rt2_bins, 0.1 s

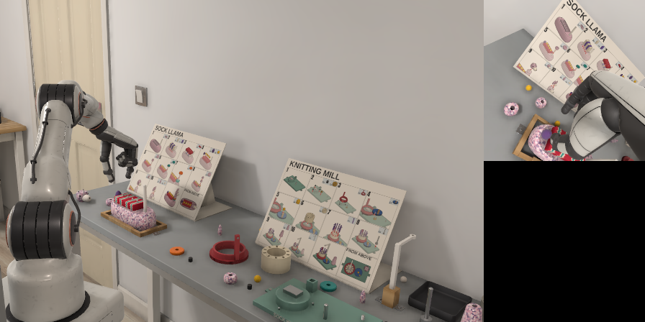R 764 322 968, -6 -8 -100, 92 -38 -2, 28, tips 21 33 176, 22 101 178, 9 62 104, -14 57 93, -31 56 83. Base. Camera -669 -732 1552, 89 36 -29, 39 -92 3

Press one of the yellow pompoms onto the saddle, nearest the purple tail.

0 143 130 119 139 122 125 204 128 128 128 128 128 128 128 128 128 128 128 128 128 128 128 128 128 128
